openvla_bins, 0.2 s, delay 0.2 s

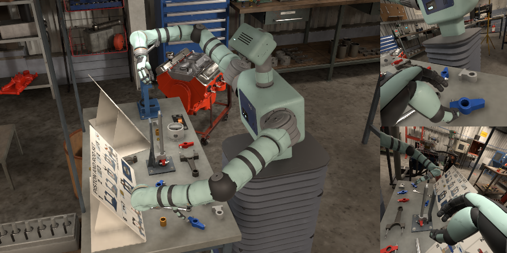R -178 -209 1732, 46 83 31, -37 50 -78, 25, tips 13 20 105, 20 58 105, 6 58 106. L -15 312 1417, 58 75 31, -36 58 -73, 43, tips 12 -11 104, 20 -67 105, 5 -67 105. Base. Camera 1074, -2 -85 -53

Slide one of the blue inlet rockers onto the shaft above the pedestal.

128 128 128 128 128 128 81 128 128 128 128 128 128 128 128 128 130 129 128 128 128 128 137 128 128 128 128 128 128 128 128 128 128 128 128
